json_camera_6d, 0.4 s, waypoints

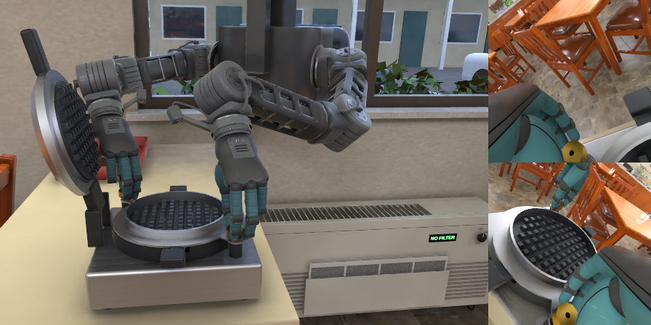R -220 51 822, -1 96 29, 48 26 -84, 25, tips 15 26 125, 24 65 126, 7 66 126, -10 41 66. L -14 98 673, -2 95 30, -37 -28 88, 25, tips 15 -26 125, 24 -66 125, 6 -67 126, -10 -40 66. Base. Camera 1261, 2 -96 -29
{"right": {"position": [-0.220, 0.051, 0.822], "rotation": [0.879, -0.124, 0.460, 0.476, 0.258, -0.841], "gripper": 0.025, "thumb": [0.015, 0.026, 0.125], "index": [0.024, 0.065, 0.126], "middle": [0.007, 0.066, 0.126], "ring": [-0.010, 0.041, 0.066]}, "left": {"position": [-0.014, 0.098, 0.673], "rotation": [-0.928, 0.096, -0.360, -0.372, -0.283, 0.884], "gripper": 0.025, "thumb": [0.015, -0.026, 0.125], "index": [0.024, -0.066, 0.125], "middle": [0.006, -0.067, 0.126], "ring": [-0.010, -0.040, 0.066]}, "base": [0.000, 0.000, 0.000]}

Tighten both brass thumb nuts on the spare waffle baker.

{"right": {"position": [-0.222, 0.051, 0.822], "rotation": [0.962, -0.063, 0.264, 0.271, 0.280, -0.921], "gripper": 0.007, "thumb": [0.018, 0.050, 0.117], "index": [0.022, 0.054, 0.122], "middle": [0.005, 0.055, 0.121], "ring": [-0.010, 0.041, 0.062]}, "left": {"position": [-0.014, 0.099, 0.674], "rotation": [-0.987, 0.032, -0.155, -0.158, -0.295, 0.942], "gripper": 0.007, "thumb": [0.017, -0.051, 0.117], "index": [0.022, -0.057, 0.122], "middle": [0.005, -0.055, 0.121], "ring": [-0.010, -0.040, 0.063]}, "base": [0.000, 0.000, 0.000]}
